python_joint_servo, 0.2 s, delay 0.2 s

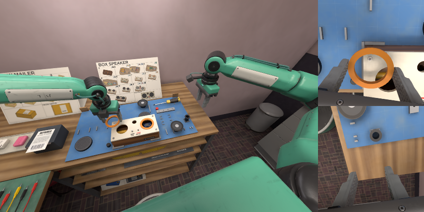R joints 95 73 -87 119 95 -96 -40, 477 -377 181, 0 -1 -100, 100 -6 0, 46. L joints 111 27 -118 107 -80 66 61, 554 87 120, 8 -2 -100, -24 -97 0, 75. Torso joints 578. Base. Camera 133 -27 573, 68 -23 -70, -32 -95 0
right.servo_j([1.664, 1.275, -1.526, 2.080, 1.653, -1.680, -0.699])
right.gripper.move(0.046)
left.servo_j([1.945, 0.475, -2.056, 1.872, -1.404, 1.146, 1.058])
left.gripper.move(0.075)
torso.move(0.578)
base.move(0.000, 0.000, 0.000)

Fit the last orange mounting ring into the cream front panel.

right.servo_j([1.665, 1.273, -1.525, 2.080, 1.653, -1.681, -0.698])
left.servo_j([1.953, 0.402, -2.063, 1.949, -1.435, 1.095, 1.175])
left.gripper.move(0.065)
